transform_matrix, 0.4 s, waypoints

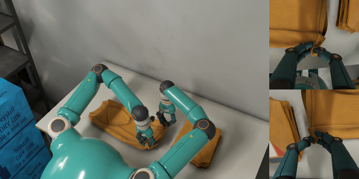R 518 -61 80, -9 -9 -99, -1 100 -9, 0, tips 0 -6 145, 12 10 147, -12 12 145. L 356 -53 82, 9 -9 -99, 0 -100 9, 2, tips 0 7 145, 12 -10 147, -12 -13 146. Camera -362 -589 1327, 55 46 -70, 60 -80 -5
right matrix: -0.996 -0.013 -0.090 0.518 -0.005 0.996 -0.088 -0.061 0.091 -0.088 -0.992 0.080; gripper: 0.000; thumb: 0.000 -0.006 0.145; index: 0.012 0.010 0.147; middle: -0.012 0.012 0.145
left matrix: 0.996 0.003 0.092 0.356 0.012 -0.996 -0.089 -0.053 0.091 0.090 -0.992 0.082; gripper: 0.002; thumb: 0.000 0.007 0.145; index: 0.012 -0.010 0.147; middle: -0.012 -0.013 0.146

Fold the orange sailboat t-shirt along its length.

right matrix: -0.996 -0.010 -0.089 0.518 0.004 0.986 -0.164 -0.076 0.090 -0.164 -0.982 0.116; thumb: 0.000 0.022 0.126; index: 0.012 -0.016 0.134; middle: -0.012 -0.008 0.136
left matrix: 0.996 0.004 0.093 0.356 0.019 -0.986 -0.165 -0.069 0.091 0.166 -0.982 0.118; gripper: 0.000; thumb: 0.000 -0.022 0.126; index: 0.012 0.015 0.134; middle: -0.012 0.008 0.135
